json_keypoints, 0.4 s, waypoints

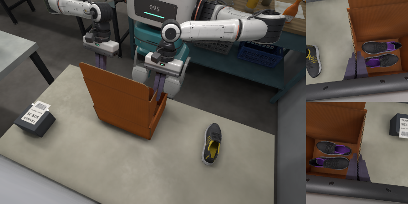R 487 -97 244, 36 0 -93, 0 -100 0, 2. L 481 160 249, 36 2 -93, 6 -100 0, 2. Base. Camera 875 289 835, -52 -19 -83, -40 92 4
{"right": {"points": [444.0, -97.3, 356.4, 486.6, -86.4, 244.3, 486.5, -108.5, 244.2]}, "left": {"points": [437.7, 157.5, 360.8, 481.3, 149.2, 248.8, 479.8, 171.3, 248.8]}, "base": [0.0, 0.0, 0.000]}

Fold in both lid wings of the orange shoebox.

{"right": {"points": [475.3, -89.7, 357.5, 516.5, -79.5, 244.8, 516.7, -99.7, 244.9]}, "left": {"points": [465.0, 164.1, 356.9, 507.3, 157.1, 244.4, 505.7, 177.1, 244.4]}, "base": [-28.8, 0.1, -0.016]}
